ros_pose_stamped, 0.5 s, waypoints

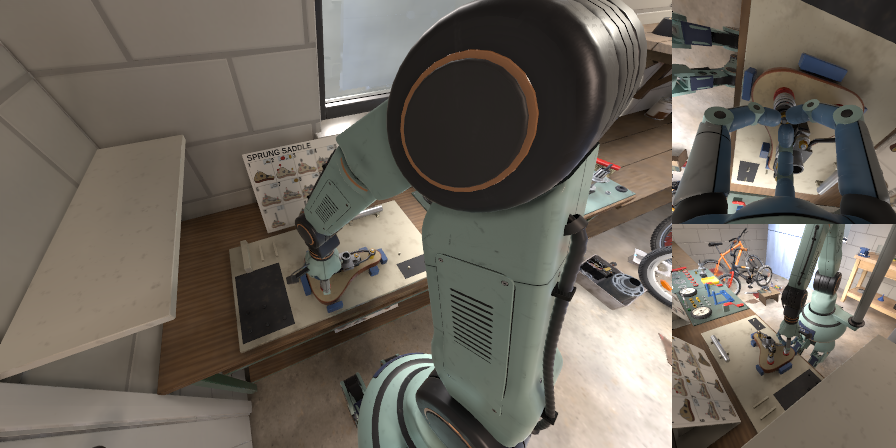R 321 107 108, 0 -1 -100, 98 -21 0, 9, tips 0 -13 132, 13 4 133, -9 8 133. Base. Head -22 51. Camera 43 182 709, 59 -23 -77, -37 -93 0
pose: {position: {x: 0.3208, y: 0.1072, z: 0.1079}, orientation: {x: 0.779, y: 0.627, z: -0.001, w: 0.003}}
gripper: {position: 0.0095}
thumb: {thumb_x: 0.0000, thumb_y: -0.0125, thumb_z: 0.1323}
index: {index_x: 0.0128, index_y: 0.0039, index_z: 0.1330}
middle: {middle_x: -0.0094, middle_y: 0.0080, middle_z: 0.1326}
base: {forward: 0.0000, left: 0.0000, turn_left: 0.000}
head: {pan: -0.376, tilt: 0.886}

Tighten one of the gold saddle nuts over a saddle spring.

pose: {position: {x: 0.3209, y: 0.1071, z: 0.1059}, orientation: {x: 0.802, y: 0.597, z: -0.001, w: 0.001}}
gripper: {position: 0.0000}
thumb: {thumb_x: 0.0000, thumb_y: -0.0005, thumb_z: 0.1243}
index: {index_x: -0.0076, index_y: -0.0012, index_z: 0.1185}
middle: {middle_x: 0.0031, middle_y: -0.0066, middle_z: 0.1190}
head: {pan: -0.375, tilt: 0.886}
